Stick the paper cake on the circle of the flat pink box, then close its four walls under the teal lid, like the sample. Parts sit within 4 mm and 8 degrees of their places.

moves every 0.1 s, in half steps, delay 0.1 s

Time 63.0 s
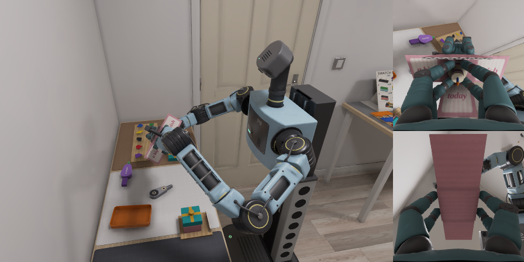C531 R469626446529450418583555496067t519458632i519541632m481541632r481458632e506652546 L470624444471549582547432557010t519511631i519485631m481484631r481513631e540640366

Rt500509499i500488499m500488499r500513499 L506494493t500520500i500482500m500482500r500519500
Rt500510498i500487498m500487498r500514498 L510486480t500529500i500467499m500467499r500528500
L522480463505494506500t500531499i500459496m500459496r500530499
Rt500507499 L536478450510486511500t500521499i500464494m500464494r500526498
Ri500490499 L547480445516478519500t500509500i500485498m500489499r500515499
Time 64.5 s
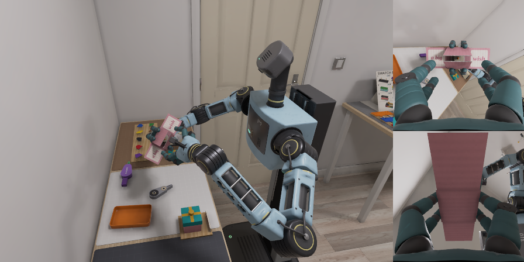C531 R469626446529450418583555496054t519465630i519535631m481536631r481465631e506652546 L481620429444527578547432557081t519549631i519452631m481452631r481548631e567646352

R504498503 L504498503
R502498504
hold
L504498503
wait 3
L508508503506492508500
L515518504514482515500
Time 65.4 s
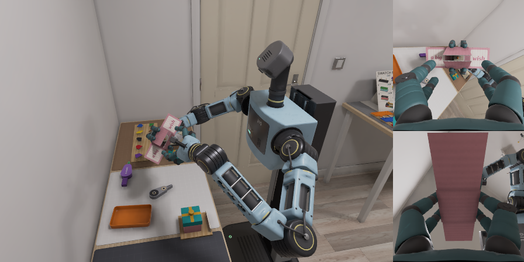C531 R469626446529450418583555496054t519465630i519535631m481536631r481465631e506652546 L481620430443526578547432557081t519549631i519452631m481452631r481548631e567646352

L519532507524468528500
R504498503500502500500 L518540514531460536500e588540504
R499500503500504496500 L506548531533460537500e558598548
R493502503503510492500 L490550549533466533500
R485506505504516485500 L482550569533472522500
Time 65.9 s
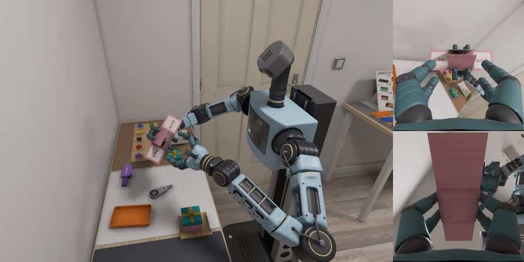C531 R468626446527450418584554495054t519465630i519535631m481536631r481465631e507653547 L482628433423496564548431554081t519549631i519452631m481452631r481548631e582660357

R478506506505522482500 L480548580531478514500
R477506507503524479500 L479544585529484506500e505626684
R476506505504526476500 L472538582527488501500e502590676
R475506503503528474500 L459522564521498492500e475552634
R475508503505530473500 L447506543515508486500e444516569
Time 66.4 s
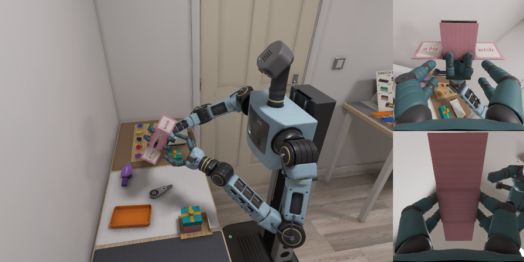C531 R463627446507450414589542483054t519465630i519535631m481536631r481465631e510655551 L477636448417481552546423545081t519549631i519452631m481452631r481548631e583684387

R474508501503530474500 L439488516508518480500
R475508499504528476500 L436478495505524478500
R473506499502528477500 L440472476501528475500
R474504501501528475500 L444470462501528473500
R477506502501530475500 L446472457501528473500
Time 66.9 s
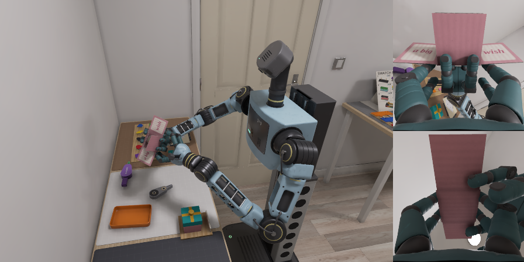C531 R455629447477454415589524462054t519464630i519535631m481535631r481464631e516661554 L463634450424491564538414534081t519549631i519452631m481452631r481548631e564679386

R479506501501528475500 L445472453501528475500t500499500
R477506502501530475500 L441474455501528475500
R475506503500528476500 L442478457500528476500t499499501
R479504501500524480500 L451482468500524480500
R486504502499518485500 L465486477499518485500t500499501
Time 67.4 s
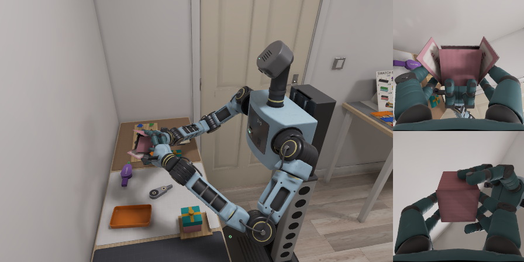C531 R449631447452461422583509445054t519464630i519535631m481535631r481464631e522671549 L451630442438503578528408526081t518549631i519452631m481452631r481548631e549666378

R492502502500512491500 L481490489500512491500i500500501
Lt500499500
L500498500
R503498501 Lt500496500i500506500m500506500r500492501
Lt500490500i500511500m500512500r500488501
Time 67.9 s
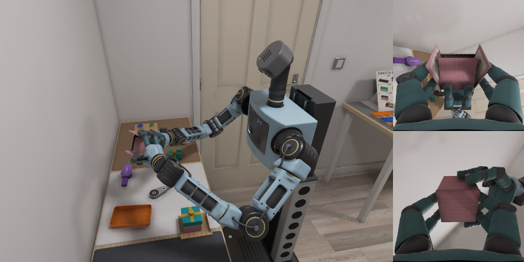C531 R448631448446463424580506440054t519464630i519535631m481535631r481464631e524673546 L448629441443506582526407525079t518547632i519452632m481453631r481547631e545663379

Lt500490499r500494500
Lt500497500i500504500m500505500r500495500
L503498501t500501500i500504500m500499500r500501500
Lt500497500m500505500r500495500
Lt500492499i500510499m500511499r500489499
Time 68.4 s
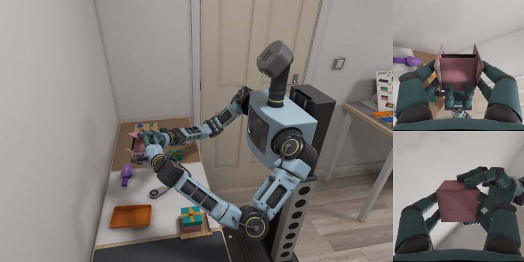C531 R448631448446463424580506440054t519464630i519535631m481535631r481464631e524673546 L448629441442506582526407525062t518538631i519461631m481460631r481539631e545663379

Lt500489498i500514498m500516498r500484498
Lt500491499i500514498
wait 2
R504498503t500503500i500495500m500495500r500505500
Rt500499500i500499500m500501500r500501500
R504500503t500498500i500502500m500502500r500498500
Rt500496500i500504500m500504500r500496500
Rt500490500i500511500m500510500r500490500
R506500504t500480500i500522499m500520499r500479499
R515506517t500485500i500517500m500516500r500484500
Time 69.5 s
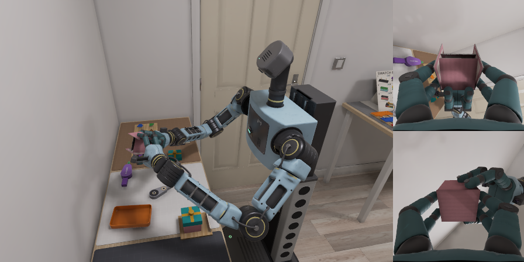C531 R448631448446463424580506440078t519452631i519547631m481546631r481454631e525673546 L448629441442506582526407525062t518538631i519461631m481461631r481539631e545663379

R522516532502500499500i500510500
R516530543514504498500t500498500i500502500
R502544546533510495500
R471558542558518492500
R444568540578524487500e446412568 L503500501
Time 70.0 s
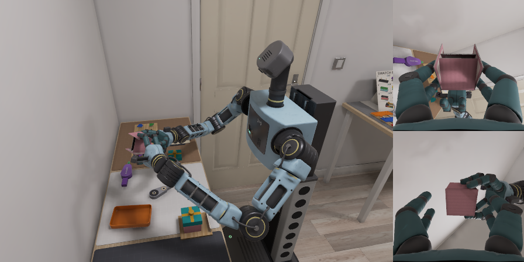C531 R449639455442477422577513438096t519444631i519556631m481556631r481444631e527671557 L449629441442506582526407525062t518538631i519461631m481461631r481539631e545663379

R425570558588528485500e434388567 L507504506496498502500
R424572583592528483500e441378561 L516512510492498506500
R435568611591526481500e458380562 L532526525483496515500
R452562627587522479500e477394553 L549540539474496524500
R472554637584516471500 L566558555464494531500
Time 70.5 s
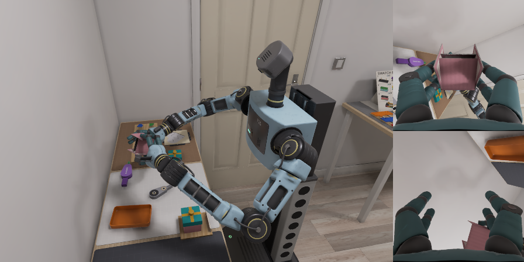C531 R434655474428532438569544442096t519444631i519556631m481556631r481444631e517647570 L452633444440508580532411533062t518538631i519461631m481461631r481539631e549666378

R492548641579510467500 L577570565455494535500
R514540642575502462500 L584578571449496537500
R535534638571494458500 L588580573447498538500
R556522633564484452500 L587580572447498538500
R575512626557476447500 L587580572447498538500
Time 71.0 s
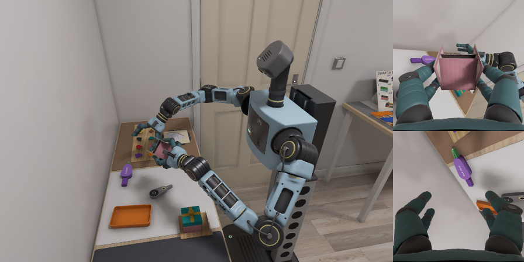C531 R437665505443576468582548467096t519444631i519556631m481556631r481444631e519633579 L469650458433518572551440562062t518538631i519461631m481461631r481539631e561672376

R592500615546468443500 L587580572446500536500
R601490605535464443500 L584576571446502535500
R595484583522466449500 L574568562451502528500e548540546
R585484562513468456500 L563556554458502524500e579560596
R575488546506472462500 L554550548466502521500e643576698
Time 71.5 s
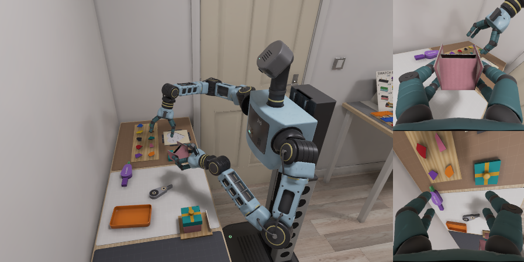C531 R458664526482596480598518497096t519444631i519556631m481556631r481444631e525627585 L486666472428526564561480576062t518538631i519461631m481461631r481539631e573682385

R565510534504476467500 L547558538468502517500e687550763
R555536523503482474500 L540574528473500513500e684502756
R538572506500488482500 L529588515479500508500e629474665
R521596488500494491500 L516594506e571478566
R509600478 L506594499
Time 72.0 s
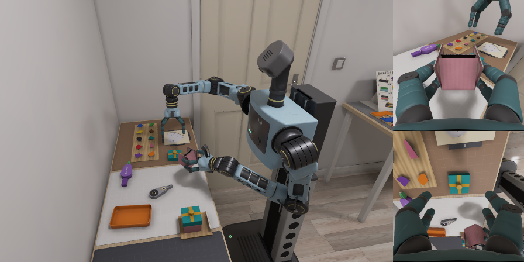C531 R469674531502598480599500510096t519444631i519556631m481556631r481444631e528628587 L493681479426530561563499577062t518538631i519461631m481461631r481539631e605686425

R504586476 L501592497
R505556487 L503584496
R504528494 L504574498498498501500
L504556498
L502536499
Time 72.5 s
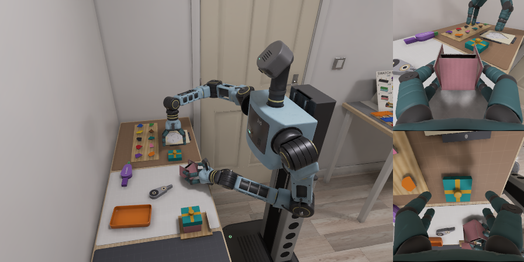C531 R469686528502598481599500510096t519444631i519556631m481556631r481444631e528631586 L493698479426530560563500578062t518538631i519461631m481461631r481539631e606686419

hold
hold
L502500499
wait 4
R501498497 L500500496
R500498496
hold
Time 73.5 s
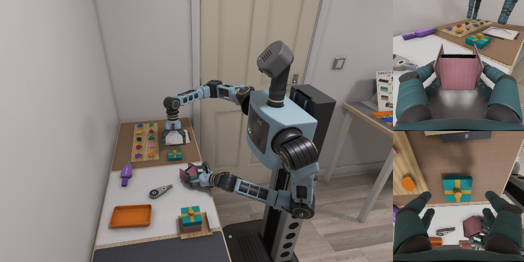C531 R469686528502598481599500510096t519444631i519556631m481556631r481444631e528631586 L493701478426530560563500578062t518538631i519461631m481461631r481539631e606686418

hold
hold
R503510496t500504500i500497500m500496500r500504500
R504526494t500504501i500496501m500495501r500505501
R504550489t500507501i500489501m500489501r500511501
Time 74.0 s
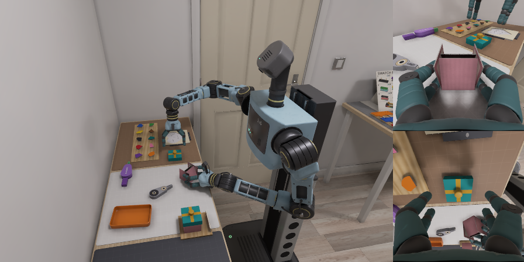C531 R469687527502598481599500510091t519447631i519554631m481554631r481446631e527631586 L493701478426530560563500578062t518538631i519461631m481461631r481539631e606686418

R503566488502498499500t500502500i500498500m500498500r500503500
R503570488t500505500i500494500m500494500r500506500
R503564488t500498499i500504499m500504499r500496499
R502546490
R503530492
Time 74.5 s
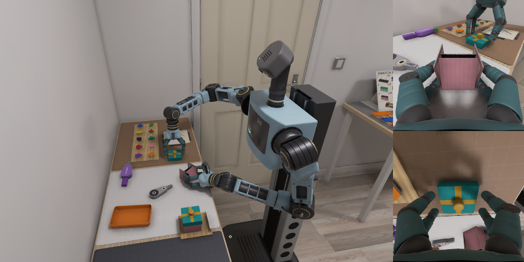C531 R469700525503598481599499511084t519450631i519550631m481550631r481451631e526635584 L493701478426531560563500578062t518538631i519461631m481461631r481539631e606686418

R503516496m500502500r500498500
R504506498
hold
hold
Rt500512500i500488500m500488500r500512500
hold
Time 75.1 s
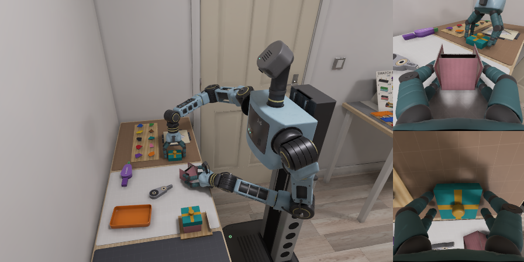C531 R469703525503598481599499511087t519448631i519552631m481552631r481448631e526637583 L493701478426531560563500578062t518538631i519461631m481461631r481539631e606686418

Rt500506500m500490500r500510500
Ri500501500
Rt500504500i500496500
Rt500509500i500490500m500491500r500509500
Rt500510500i500486500m500488500r500512500
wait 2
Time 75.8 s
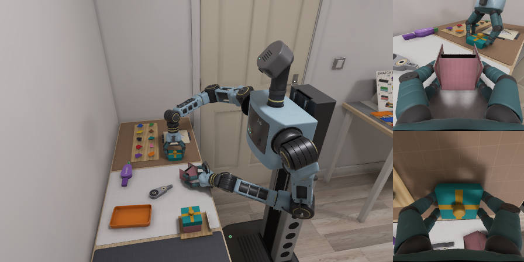C531 R469703525503598481599499511068t519459631i519543631m481543631r481458631e526637583 L493701478426531560563500578062t518538631i519461631m481461631r481539631e606686418

hold
R502478499
R503454496
R506426488501494502500
R513412472501486502500
R524418440501466502500e471484481
R538434407502448499500
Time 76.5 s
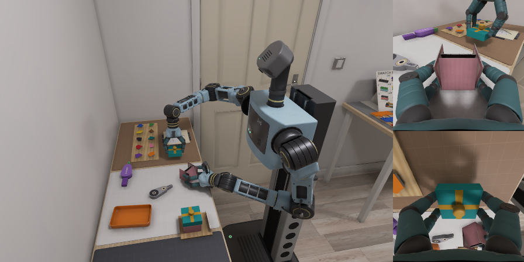C531 R470691522502598482599500516068t519459631i519543631m481543631r481458631e524634583 L493701478426531560563500578062t518538631i519461631m481461631r481539631e606686418

R546450383502434499500
R553460369500428500500
R556464365498424501500
R557470369497426499500
R555488387497440499500
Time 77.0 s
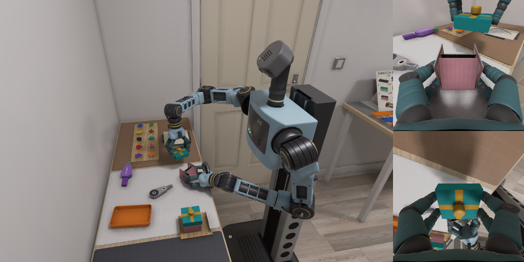C531 R479681497510598486580500560068t519459631i519543631m481543631r481458631e511636568 L493701478426531560563500578062t518538631i519461631m481461631r481539631e606686418

R552506409497458499500
R544522439
R534526464
R521520483
R510510493500500500500
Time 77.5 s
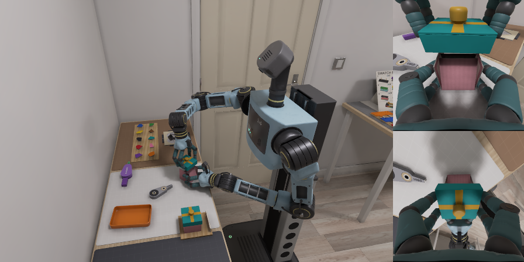C531 R488683482514598488563501578068t519459631i519543631m481543631r481458631e506639560 L493701478426530560563500578062t518538631i519461631m481461631r481539631e606686418

hold
hold
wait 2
R502502499
R502506499
R502510499500498500500
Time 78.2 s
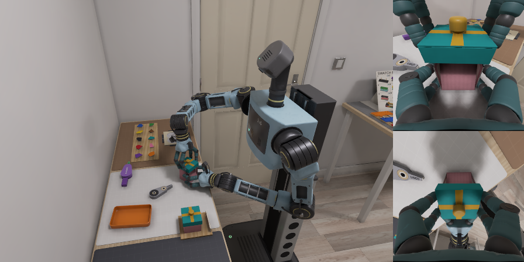C531 R489684481514598488563501578068t519459631i519543631m481543631r481458631e506640559 L493701478426531560563500578062t518538631i519461631m481461631r481539631e606686418

R502512499
R502512499
R502512499
R502512499
R502512499500498500500
